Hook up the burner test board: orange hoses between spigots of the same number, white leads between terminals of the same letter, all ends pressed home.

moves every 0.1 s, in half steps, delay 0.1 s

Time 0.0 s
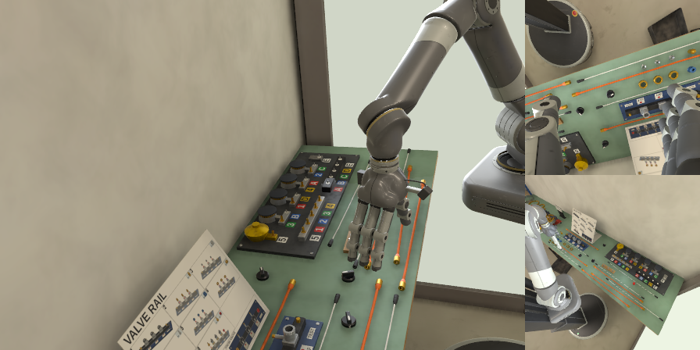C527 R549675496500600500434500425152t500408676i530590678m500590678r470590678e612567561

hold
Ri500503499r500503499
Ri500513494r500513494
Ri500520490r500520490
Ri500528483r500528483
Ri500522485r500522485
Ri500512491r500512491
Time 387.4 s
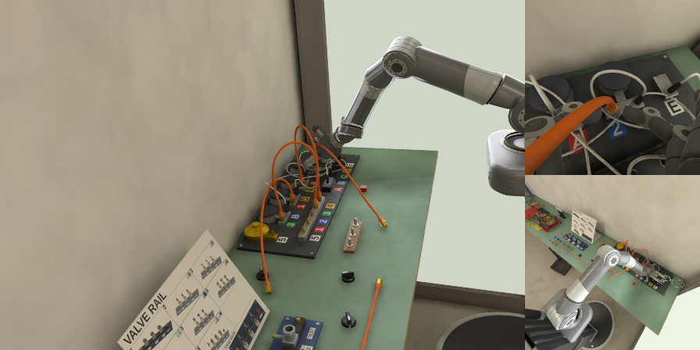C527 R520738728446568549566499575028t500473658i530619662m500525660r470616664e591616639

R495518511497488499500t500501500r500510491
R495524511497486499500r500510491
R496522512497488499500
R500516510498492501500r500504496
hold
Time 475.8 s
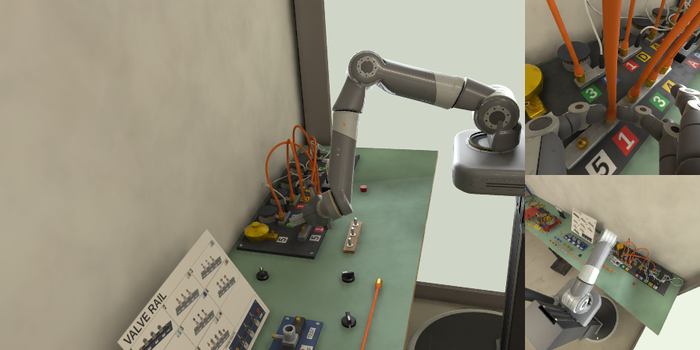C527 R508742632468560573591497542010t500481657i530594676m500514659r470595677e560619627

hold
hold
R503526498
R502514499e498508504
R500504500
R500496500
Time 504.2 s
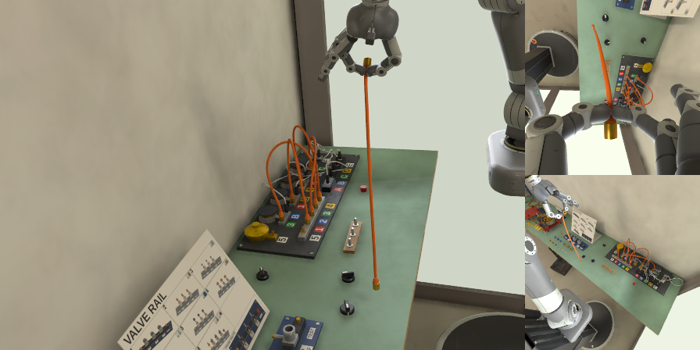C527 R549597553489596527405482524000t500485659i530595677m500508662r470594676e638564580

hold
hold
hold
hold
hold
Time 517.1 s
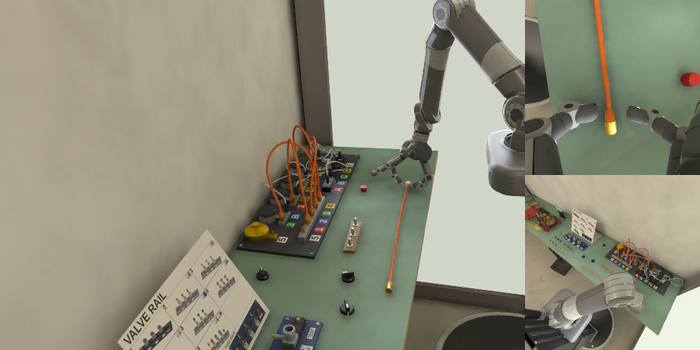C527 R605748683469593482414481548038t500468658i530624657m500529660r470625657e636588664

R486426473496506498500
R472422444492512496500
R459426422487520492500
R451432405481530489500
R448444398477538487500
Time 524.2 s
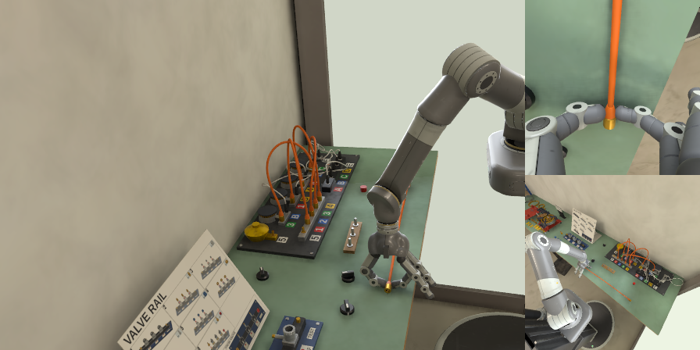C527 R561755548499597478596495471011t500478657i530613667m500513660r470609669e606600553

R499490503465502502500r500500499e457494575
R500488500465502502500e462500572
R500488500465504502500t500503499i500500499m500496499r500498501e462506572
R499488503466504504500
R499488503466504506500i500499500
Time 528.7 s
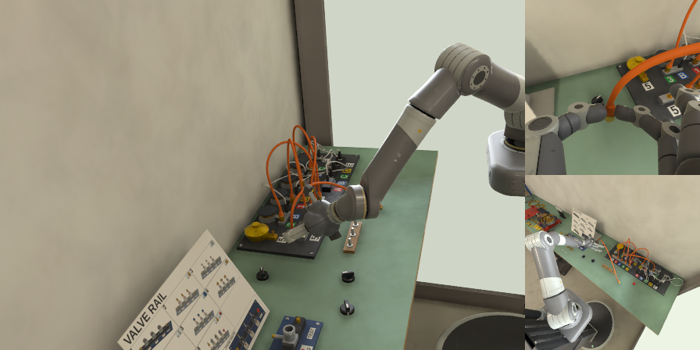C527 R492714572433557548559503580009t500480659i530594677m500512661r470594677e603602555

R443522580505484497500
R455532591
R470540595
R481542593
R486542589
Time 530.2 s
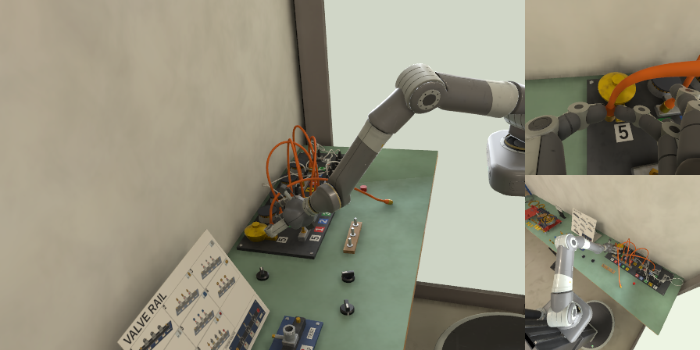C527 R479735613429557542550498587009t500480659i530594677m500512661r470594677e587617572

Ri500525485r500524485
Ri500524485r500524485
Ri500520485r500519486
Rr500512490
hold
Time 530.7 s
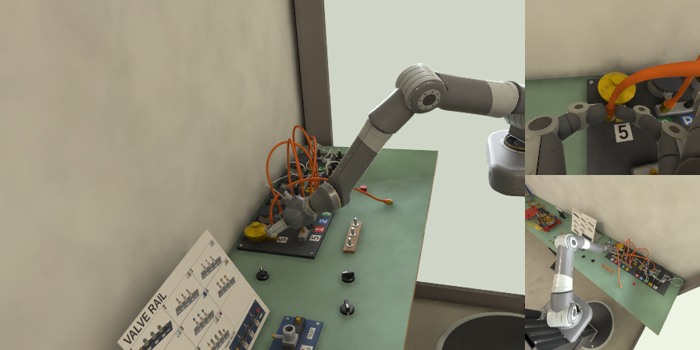C527 R479735613429557542550498586009t500480659i530623659m500512661r470621660e587617572

Rr500503497
hold
hold
R502500525503500505500
R507500546507500510500
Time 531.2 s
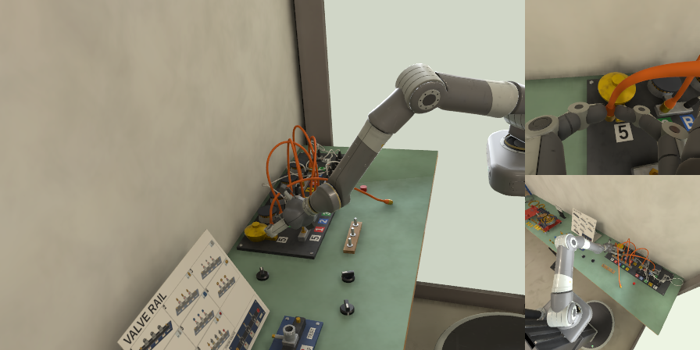C527 R479735615428555543550498586009t500480659i530626656m500512661r470626655e586618573

R505504535
R501504512
R499506503
R499508503
hold
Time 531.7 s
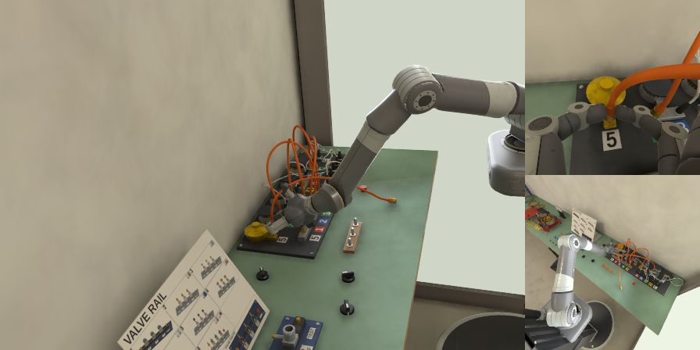C527 R479736619427553544551497586009t500480659i530626656m500512661r470626655e585619575

R498504501
hold
hold
R501500502
hold
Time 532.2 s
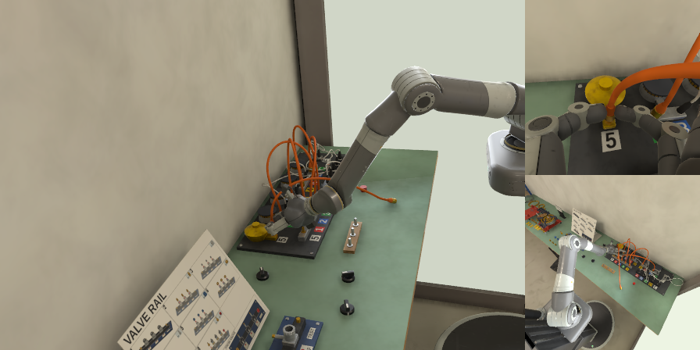C527 R479737620427552544551498586009t500480659i530626656m500512661r470626655e585620575

hold
R498504501
R498506501
R498508501
R498510501
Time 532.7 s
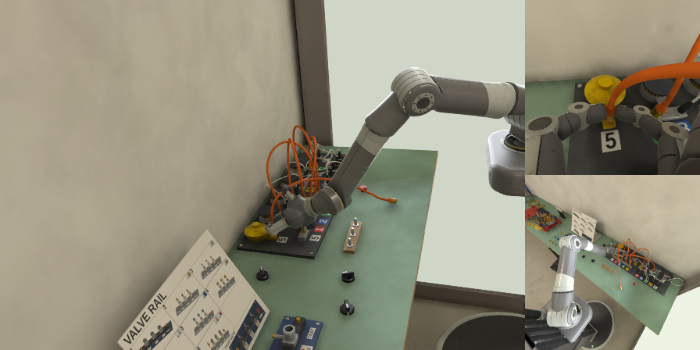C527 R479738620427552544551498586009t500480659i530626656m500512661r470626655e584621576

R500510500
R499510498
hold
R502502499
hold
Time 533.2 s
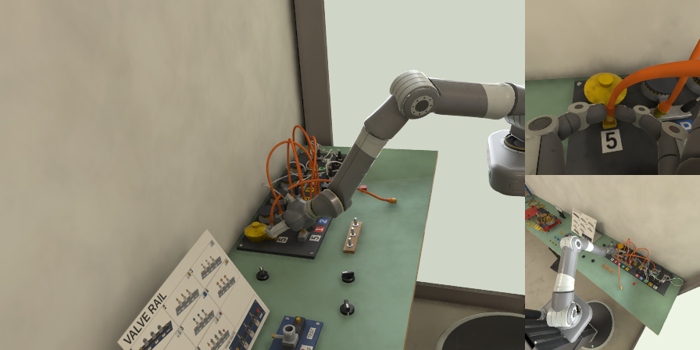C527 R479740620427552544550498586009t500480659i530626656m500512661r470626655e583622576

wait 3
R502504499
R502510499
R502516499
R500520500
R502524499r500498502
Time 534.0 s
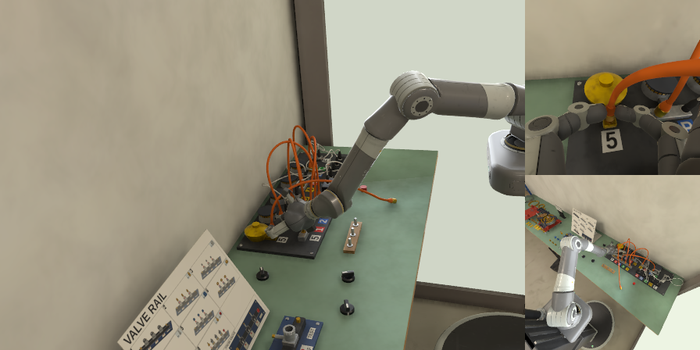C527 R479741620427552544550497586009t500480659i530626656m500513661r470626656e583624576

R502524499r500496504
R503528501r500494506
R502534499
R502538499r500502498
R502534499
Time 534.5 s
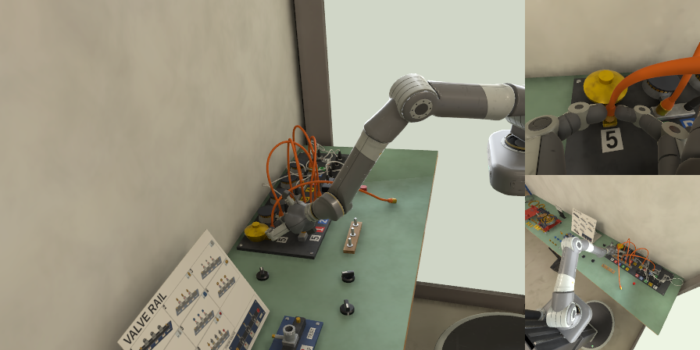C527 R478743620426551544550498587009t500480658i530626656m500513661r470620661e582626576

R503540501
hold
hold
R503528501
R502516499
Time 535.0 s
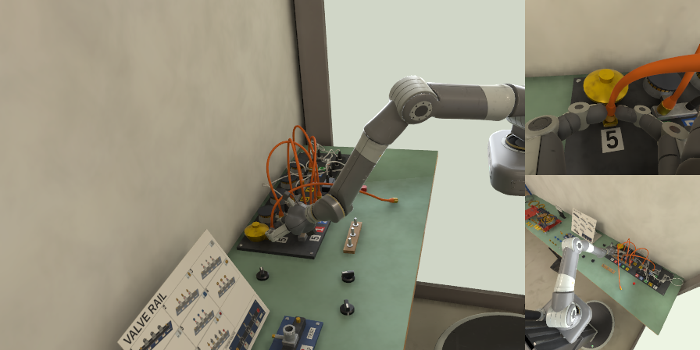C527 R478743620426551544550498587009t500480658i530626655m500513661r470620661e582626576

R500504500
R500496500
R500494500
hold
hold
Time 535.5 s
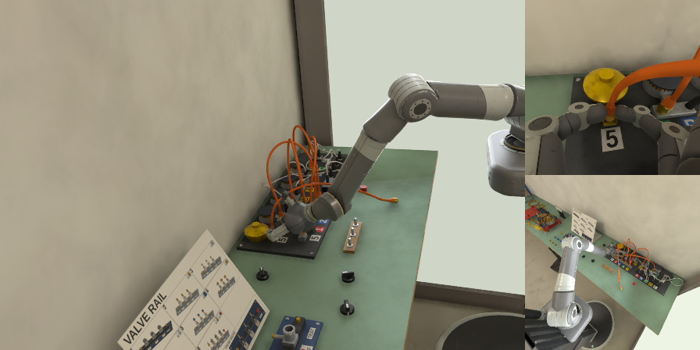C527 R479743620427553544550498586009t500480658i530626655m500513662r470620661e583625576

R500498500t500515491m500477485r500503497
R500500500t500499500m500499500r500501500
Rt500498500m500501500
Rt500497500m500503500r500501499
R504494495500490500500t500496500m500504500r500500501
R511486488500484500500t500493500m500509499r500501499
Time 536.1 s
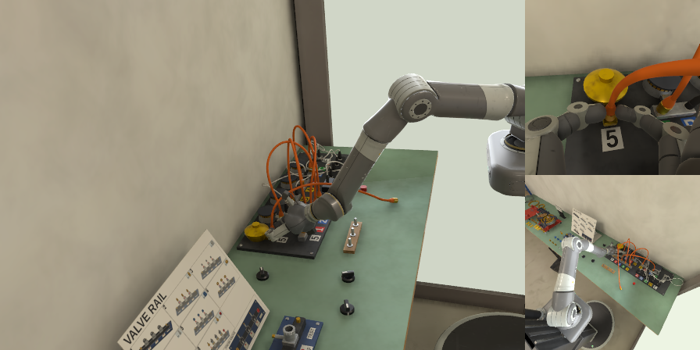C527 R479743619426552543549498587013t500478658i530626656m500515662r470621661e583624578

R511480473t500487499i500499501m500517498r500502498e512474492
R509476456498500501500t500491500m500513499r500503497
R507474442500498500500m500508499
R510472440500494500500t500499500i500499501
R522472439500492500500
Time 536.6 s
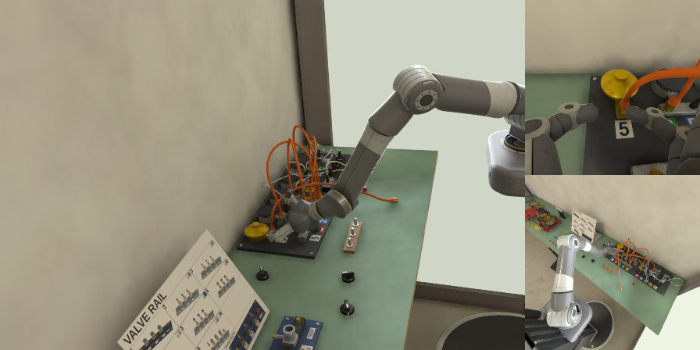C527 R481736609423552538543498590039t500468658i530625656m500530660r470619662e587616572

R535472430
R556476429500504500500
R572480435500510500500m500499500r500505496
R583474448501506497500
R588470462497496492500r500505496
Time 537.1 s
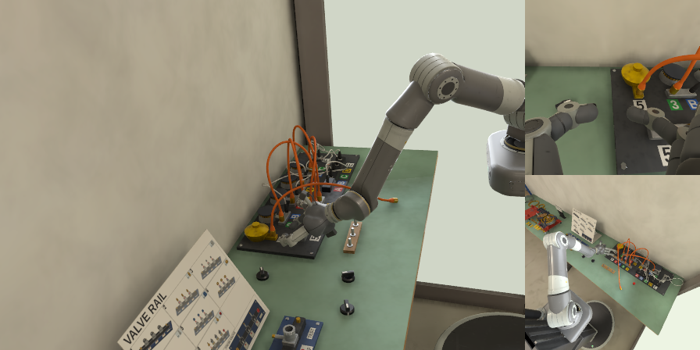C527 R496729590424552538543498590039t500468658i530625657m500530660r470621660e598605560

R583470473488482482500
R574472481481470472500
R568476493479468469500
R564480502480470470500r500502498
R561484507481474472500
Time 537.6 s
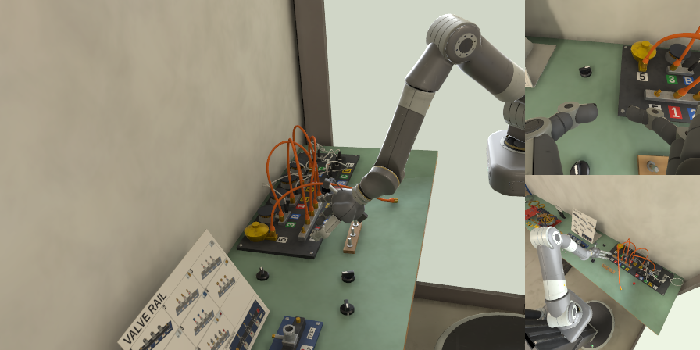C527 R517722584431571514524504597038t500468658i530625657m500529660r470623659e608582580

R555488513485478474500
R552492520486482476500r500503497e528468580
R553492522488484475500e527472579
R573490530492484467500e537470584
R596488541496484459500
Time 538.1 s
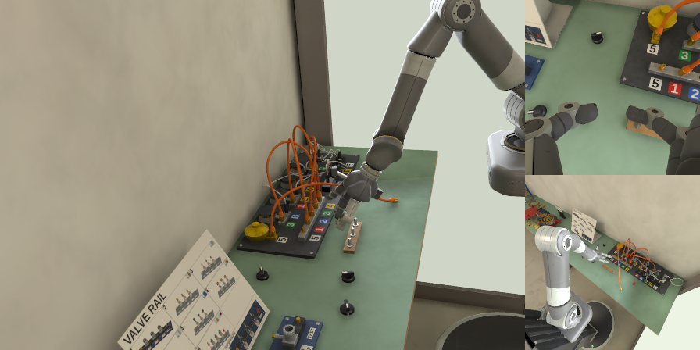C527 R534719587449586493507512599038t500468658i530625657m500529660r470623659e617573602

R607488548504486452500
R607490548511488449500
R595496559518488452500
R585500575520488455500
R572504596519490460500
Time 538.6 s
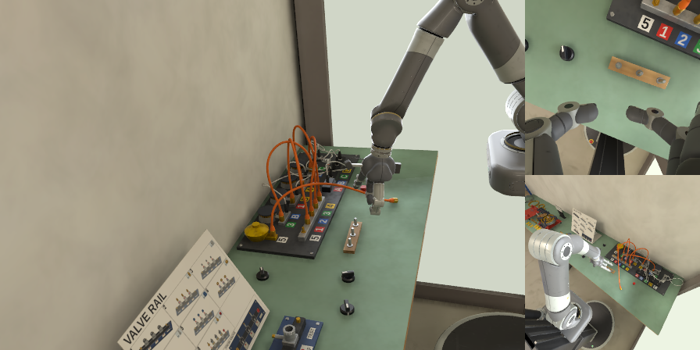C527 R562717601489599498499502600038t500468658i530625657m500529660r470622659e626567606

R558508608516492467500
R552512612512494475500
R549514614508494480500e485512539
R541520615507496486500e483518546
R531530614506498491500
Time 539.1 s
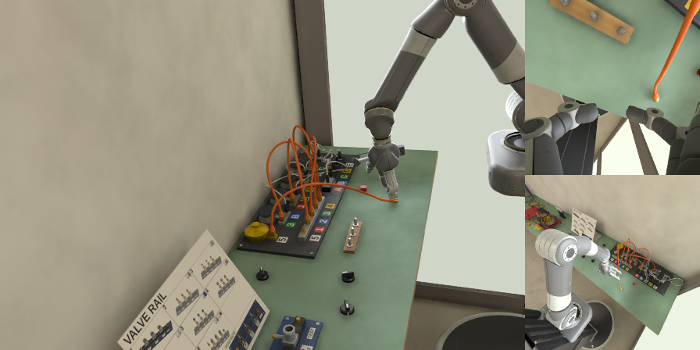C527 R578720631513599509491492599038t500468658i530625657m500529660r470622659e622570614

R516540603
R505542589502500496500
R502536571
R499526552
R499514527
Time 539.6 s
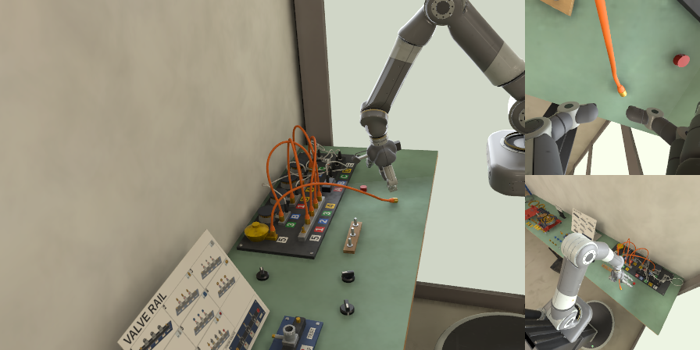C527 R581730655517598510490491599038t500468658i530625657m500529660r470622659e615579626

R500504510
R500500500501500502500
hold
R500502500
R501512502503492501500
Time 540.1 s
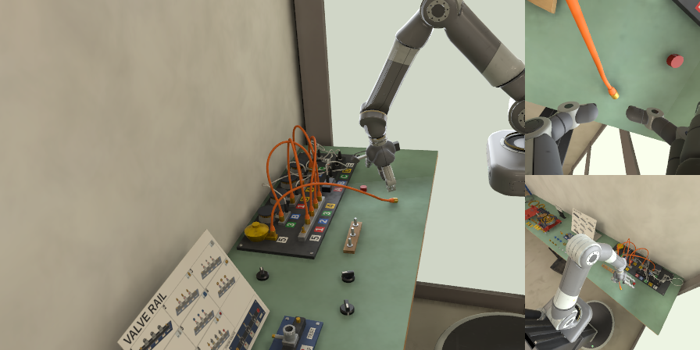C527 R581732658516598511490491599038t500468658i530625657m500529660r470622659e614579626

R504524502506484498500
R507530500508482497500
R507532503509482496500
R508532504509482496500
R507532503508482497500
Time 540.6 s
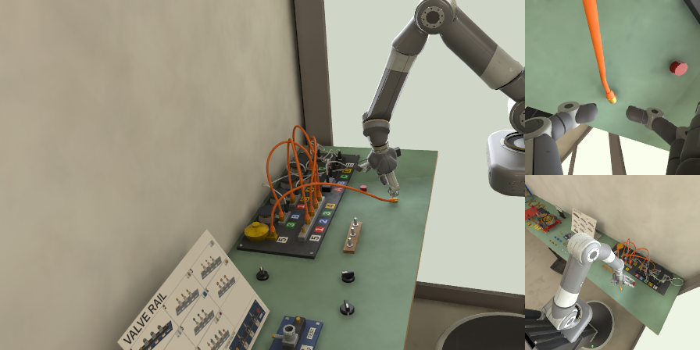C527 R583739659517597519475485596038t500468658i530625657m500529660r470622659e607584622

R507534503508482497500
R507534503508480497500
R507530503508480497500
R507524500509482499500
R506522498509482499500
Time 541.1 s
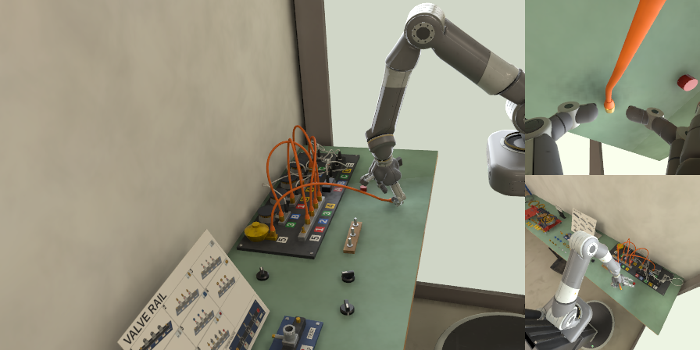C527 R585748660515595529457480588038t500468658i530625657m500529660r470622659e599591613

R506522498509482496500
R506518501506488498500
R502514503
R502508503
hold
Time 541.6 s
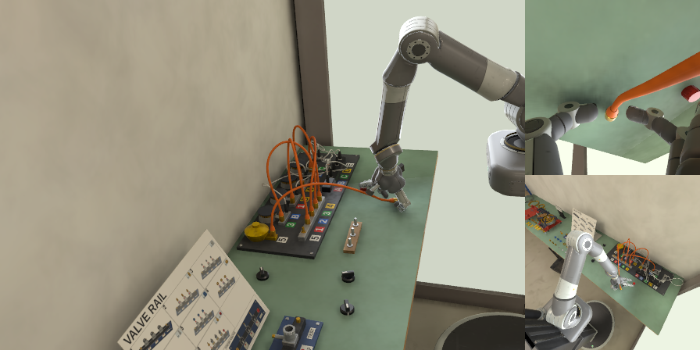C527 R586753660513593535448476582038t500468658i530625657m500529660r470622659e594596606

hold
Rt500503500m500498500r500502498
Rt500505500m500495500
Rt500505500
Rt500504500m500495500
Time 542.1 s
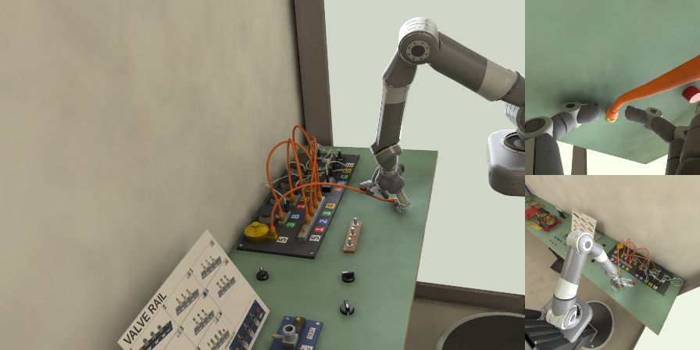C527 R586753660513593535448476582031t500471658i530625657m500526660r470622660e594596606

Rt500503500m500495500
Rt500503500m500495500
Rt500503500m500495500
Rt500504500m500495500
Rt500504500m500495500
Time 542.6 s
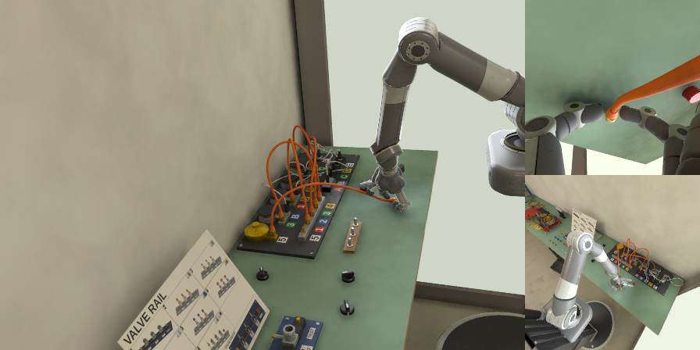C527 R586753660513593535448476582020t500475658i530625657m500519660r470621660e594596606

Rt500504499m500495500
Rt500504499m500495500
Rt500504500m500495500
Rt500500499m500498499
Rt500502498i500497503m500496497r500500499
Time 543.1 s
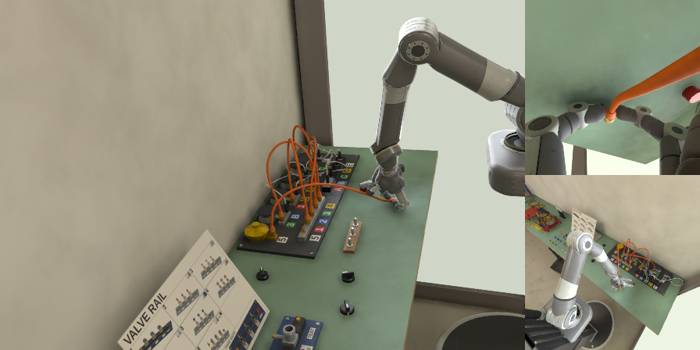C527 R586753660513593535448476582012t500479659i530625657m500514661r470621660e594596606

Rt500503497i500492507m500493495r500496503
Ri500491508r500493506
Rt500505498i500491507m500492497r500494505
Ri500491507m500493497r500495503
Ri500492505r500496503
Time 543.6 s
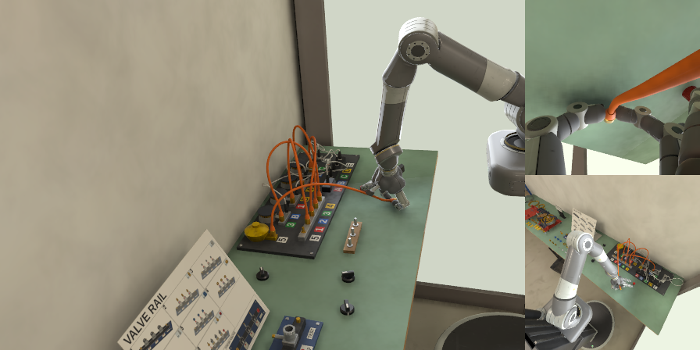C527 R586753660513593535448476582011t500479657i530614666m500513660r470611668e594596606

Ri500493505r500498502
hold
Ri500495503
Ri500499501r500498501
Rt500506497i500501499m500491495r500497502
R499490498499498503500t500514493m500480488r500499500
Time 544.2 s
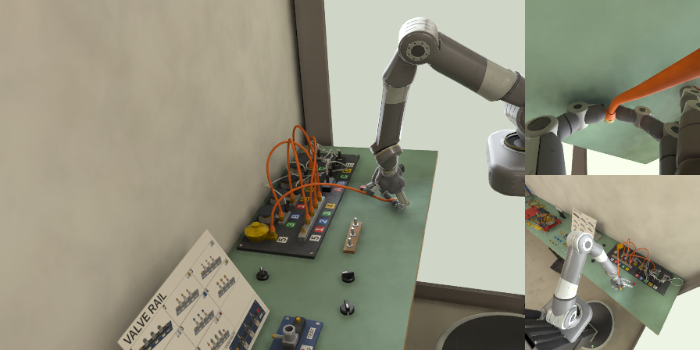C527 R586753660513593535448476582011t500479658i530606672m500513660r470607671e594596606

R498478497497496507500t500522487i500503498m500468476
R494466494495494513500t500526483i500499500m500463470r500499500
R487456492492494520500i500497502m500463469r500495503
R469452482489492527500t500526482i500496502m500461468r500493504
R448454473488488532500i500495503
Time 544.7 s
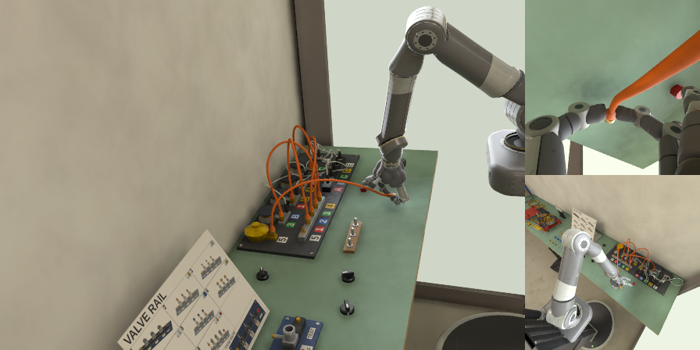C527 R583744658499595531448473581009t500481658i530606671m500513660r470603672e603585607

R430458465487486538500r500496502
R416460458485486542500i500496502r500497501e527474496
R411462454484486544500
R410464452483488546500r500497501
R416470448481498544500i500498501r500497501
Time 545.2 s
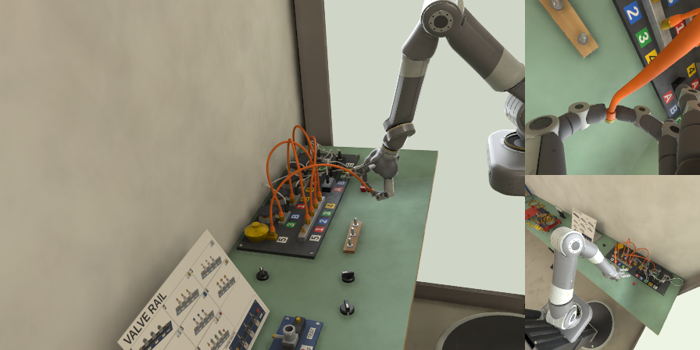C527 R561733646460590516449464578009t500481658i530600674m500513660r470597675e610579606

R429480442481510544500
R440488437480518542500
R446494435480524538500
R451496439479528536500e465534470
R454498439479530536500
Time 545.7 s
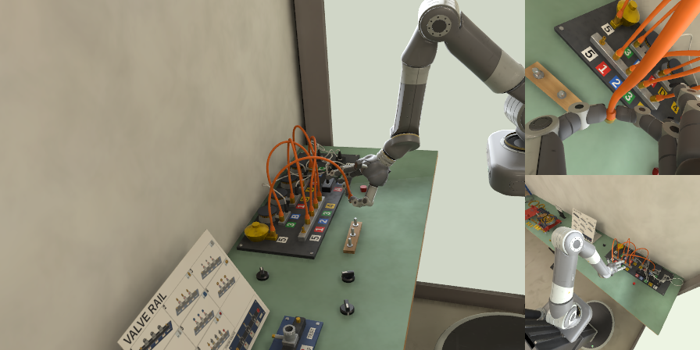C527 R542728630430571510476465590009t500481658i530598675m500513660r470595676e603584601

R456498443480532535500
R459498450482534531500
R466500465482538524500
R472500476482540520500
R476498482483542518500
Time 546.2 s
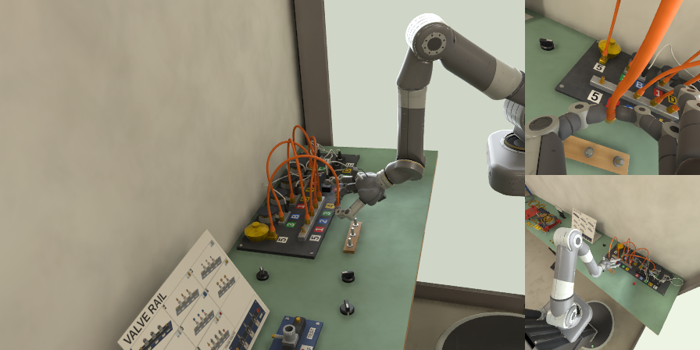C527 R531727617419553524516481597009t500481658i530598675m500513660r470594676e596593591

R478498486484544516500
R478498489483546511500
R476500490482546510500
R474500494484546508500
R472500495485546506500
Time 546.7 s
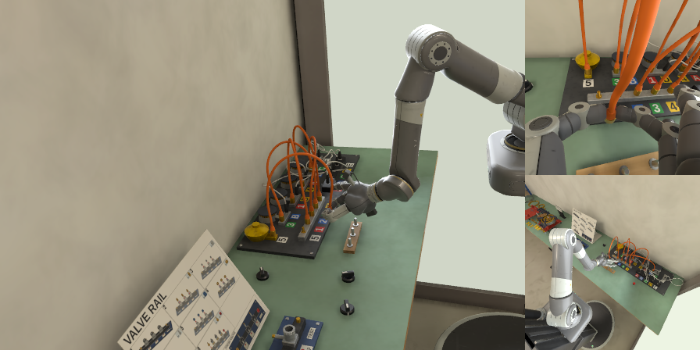C527 R524726614428549549557500582009t500481658i530598675m500513660r470594676e596596581

R469500497485546503500
R464500500486546500500
R452504504489540491500
R439508510491528480500
R441514516495514475500
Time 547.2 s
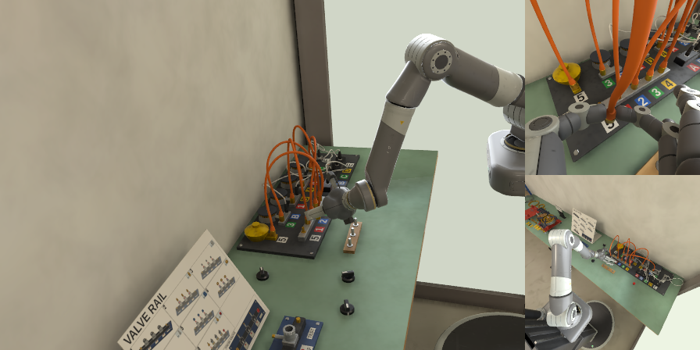C527 R514727614454558567585506553009t500481658i530598675m500513660r470594676e592602581

R449518520499504474500
R467524515502498482500
R486526507500498493500
R496518505
hold
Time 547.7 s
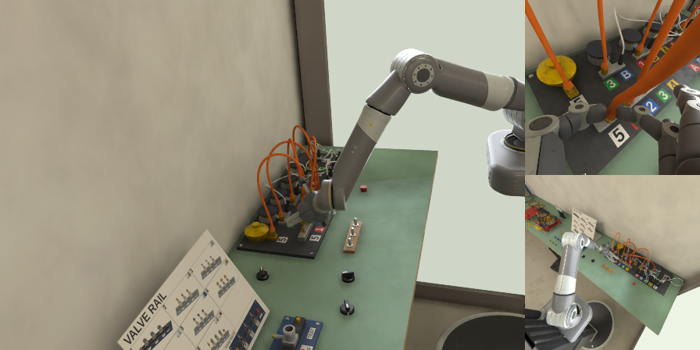C527 R504734618467565569587493549009t500481658i530598675m500513660r470594676e586611586

hold
hold
R499504503502508503500
R499508506502516506500
R498510504501512504500
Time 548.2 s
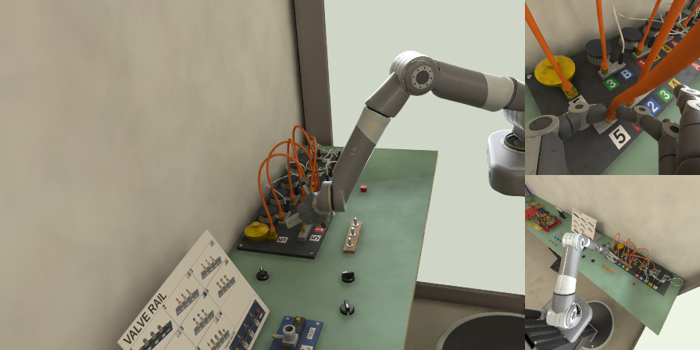C527 R504734618468564570589494546009t500481658i530598675m500513660r470594676e585613585

R498508504
R501506504500502500500
R499508503
R498510501
R500510500
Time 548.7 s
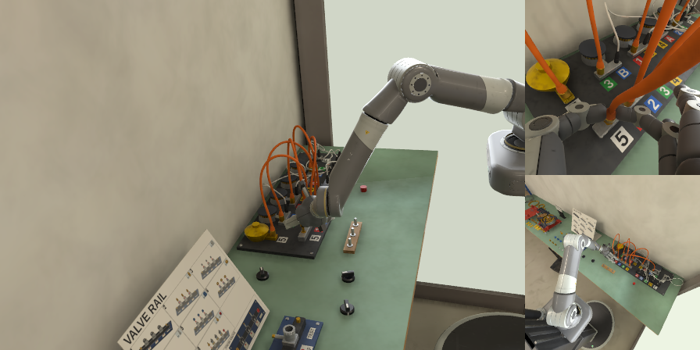C527 R504737619470563572591495542009t500481658i530598675m500513660r470594676e584616585

R502510499t500526482i500499500m500461466
R502512499
R500514500
R500516500i500497501
R502520499
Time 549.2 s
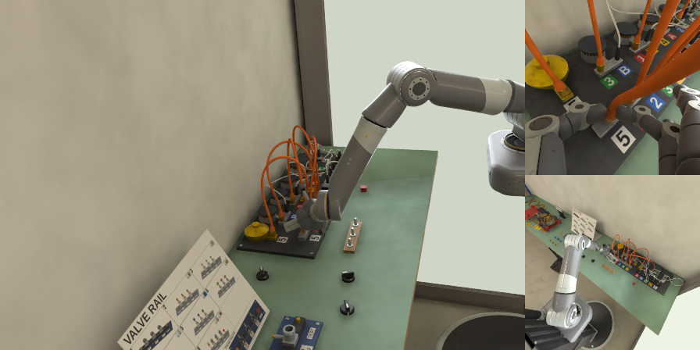C527 R504739619470563572591495542009t500481658i530597675m500513660r470594676e583618584

R502522499
R502520499
R502526499
R502532499
R502536499
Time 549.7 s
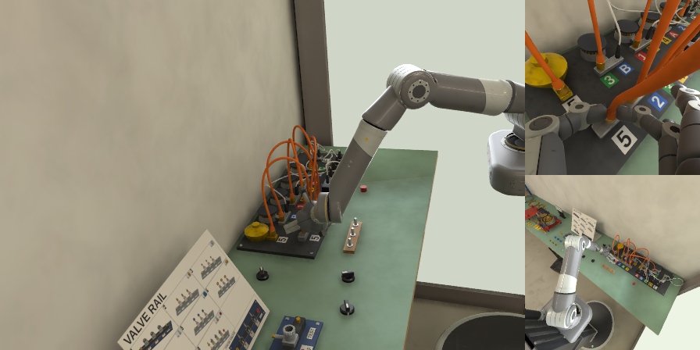C527 R504742620470563572591496542009t500481658i530595676m500513660r470594676e582621584

R503534498m500461468
R502540499
hold
R503540498
hold
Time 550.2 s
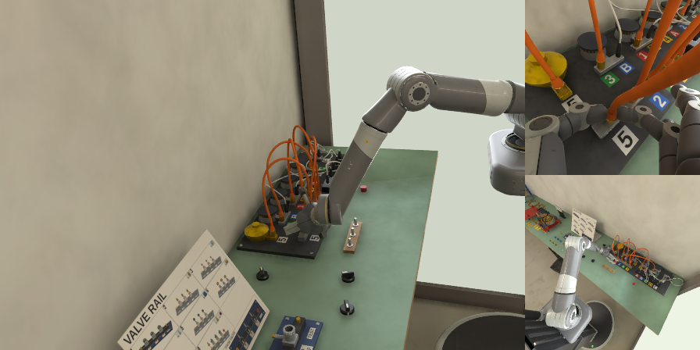C527 R503742620470562572591496542009t500481657i530595676m500514659r470594676e582621584

hold
R503528498
R502514499
R502504499
R500496500
R500494500
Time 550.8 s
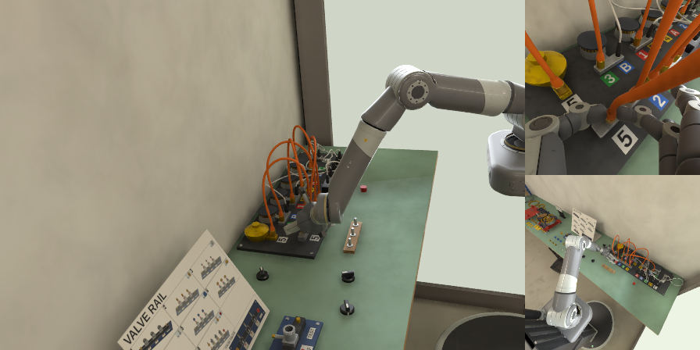C527 R504742620470563571591495542009t500481658i530595676m500513660r470594676e583620584

hold
hold
R500498500t500514492m500477486
R500502500t500500499m500499500
Rt500498500m500501500
R500500500t500497500m500502500
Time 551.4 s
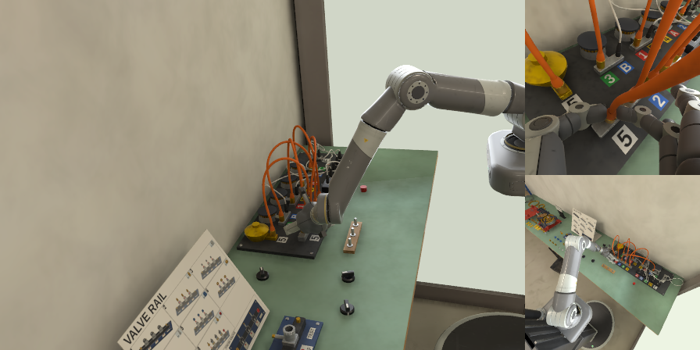C527 R504742619470563572591495542012t500480658i530595676m500515661r470594676e583620584

R503494493t500496500m500503500
R508484483t500493500i500509496m500508500r500509496
R514474467t500486500i500519490m500518499r500517491
R520466458503498501500t500488501i500520489m500515499r500517491
R532454452505490504500i500515490r500516489
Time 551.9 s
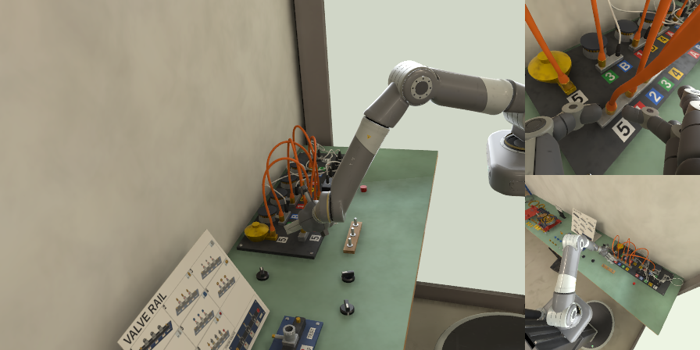C527 R506736613469562572590495542038t500469658i530611668m500530660r470609669e585615581

R550448452507482507500i500510492m500503500r500514489
R570450472511476509500t500499500i500508493r500511491e548432467
R586456495516472509500i500507494r500508494e550434471
R593464512517470510500i500505496e548446470
R591470520517472510500
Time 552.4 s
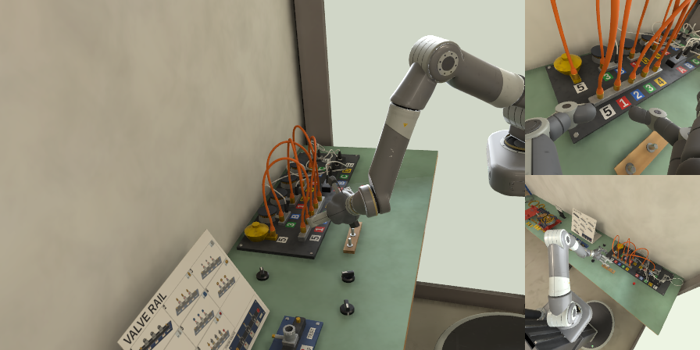C527 R526723607447551568578497563044t500465658i530623658m500533660r470625657e598597572

R581476520514478510500i500501499
R566480518512484507500
R550484517511490505500
R536490510507494503500i500503497
R521496505
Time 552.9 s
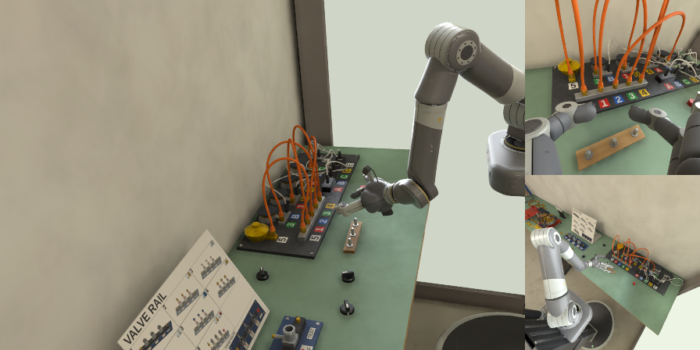C527 R542718611434541563567495574044t500465658i530622660m500533660r470625657e604592567

R507498503501500502500
hold
hold
R506500520t500505500i500503498m500496500
R515500543499500498500t500507500m500489500
